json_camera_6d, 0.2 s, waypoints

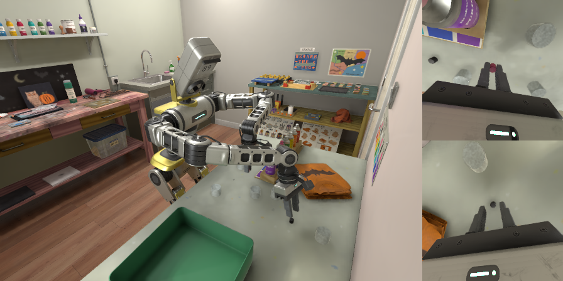R 289 249 760, 21 95 25, -77 32 -55, 31. L 171 131 991, 4 89 45, -59 38 -71, 14. Base. Camera 632, -4 -89 -45
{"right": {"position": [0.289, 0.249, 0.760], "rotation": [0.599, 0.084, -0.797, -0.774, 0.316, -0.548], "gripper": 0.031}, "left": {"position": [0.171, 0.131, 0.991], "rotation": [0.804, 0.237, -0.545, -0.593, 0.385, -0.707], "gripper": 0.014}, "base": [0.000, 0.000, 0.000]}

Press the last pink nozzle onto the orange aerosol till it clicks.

{"right": {"position": [0.289, 0.248, 0.759], "rotation": [0.600, 0.086, -0.796, -0.774, 0.314, -0.549], "gripper": 0.031}, "left": {"position": [0.228, 0.054, 1.009], "rotation": [0.804, 0.239, -0.544, -0.593, 0.387, -0.707], "gripper": 0.000}, "base": [0.000, 0.000, 0.000]}
